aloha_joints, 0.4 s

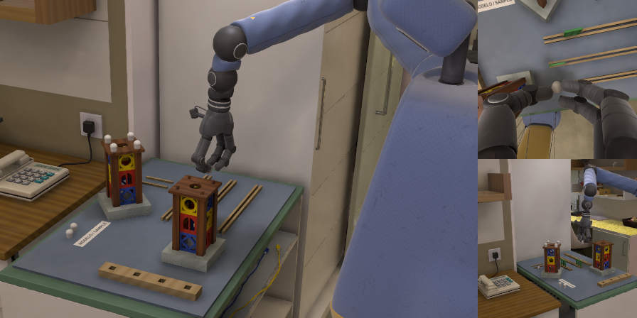R joints 116 39 -117 115 -69 9 -106, 720 -186 188, 10 3 -99, 2 -100 -3, 9, tips 0 -18 159, 15 15 161, -15 12 160. Torso joints 650. Base. Camera -287 1128 930, 53 -75 -39, -81 -58 4
[2.029, 0.674, -2.047, 2.014, -1.204, 0.153, -1.852, 0.06, 0.000, -0.018, 0.159, 0.015, 0.015, 0.161, -0.015, 0.012, 0.160, 0.650, 0.000, 0.000, 0.000]

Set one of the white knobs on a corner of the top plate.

[2.107, 0.607, -1.950, 2.146, -1.246, 0.245, -1.642, 0.05, 0.000, -0.018, 0.158, 0.015, 0.013, 0.160, -0.015, 0.012, 0.160, 0.649, 0.000, 0.000, 0.000]
